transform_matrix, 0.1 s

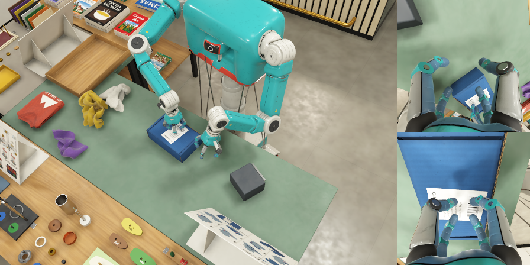R 415 3 93, 0 -1 -100, -75 66 -1, 35, tips 0 -24 124, 24 0 123, 0 24 123, -24 0 123. L 432 238 163, 28 -12 -95, 92 32 23, 73, tips 0 43 123, 43 0 123, 0 -43 123, -43 0 123. Base. Camera 951 882 1501, -35 -45 -82, -71 70 -8
right matrix: -0.660 -0.751 0.004 0.415 -0.751 0.660 -0.009 0.003 0.004 -0.009 -1.000 0.093; gripper: 0.035; thumb: 0.000 -0.024 0.124; index: 0.024 0.000 0.123; middle: 0.000 0.024 0.123; ring: -0.024 0.000 0.123
left matrix: -0.277 0.919 0.280 0.432 0.940 0.320 -0.120 0.238 -0.200 0.230 -0.952 0.163; gripper: 0.073; thumb: 0.000 0.043 0.123; index: 0.043 0.000 0.123; middle: 0.000 -0.043 0.123; ring: -0.043 0.000 0.123
base: 0.000 0.000 0.000

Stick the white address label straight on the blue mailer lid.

right matrix: -0.660 -0.751 0.002 0.446 -0.751 0.660 -0.010 0.003 0.006 -0.008 -1.000 0.095; thumb: 0.000 -0.023 0.123; index: 0.023 0.000 0.123; middle: 0.000 0.025 0.123; ring: -0.025 0.000 0.124
left matrix: -0.277 0.919 0.281 0.431 0.940 0.320 -0.120 0.238 -0.200 0.231 -0.952 0.163; thumb: 0.000 0.044 0.123; index: 0.044 0.000 0.123
